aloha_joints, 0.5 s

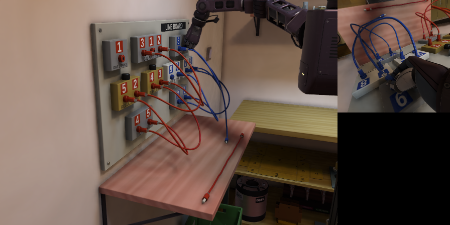R joints -50 121 37 57 114 -65 -116, 534 -554 395, 42 -66 -63, 6 71 -71, 3, tips 15 29 104, 13 50 105, 6 38 53, -9 35 47, -18 35 42. Torso joints 876. Base. Camera 298 962 547, 21 -93 -30, -98 -22 0
[-0.866, 2.109, 0.638, 0.987, 1.996, -1.130, -2.032, 0.03, 0.015, 0.029, 0.104, 0.013, 0.050, 0.105, 0.006, 0.038, 0.053, -0.009, 0.035, 0.047, -0.018, 0.035, 0.042, 0.876, 0.000, 0.000, 0.000]

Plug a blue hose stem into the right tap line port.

[-0.723, 2.010, 0.589, 1.159, 1.902, -1.114, -1.904, 0.00, 0.017, 0.053, 0.093, 0.018, 0.025, 0.092, 0.006, 0.038, 0.053, -0.008, 0.035, 0.047, -0.018, 0.035, 0.042, 0.876, 0.000, 0.000, 0.000]
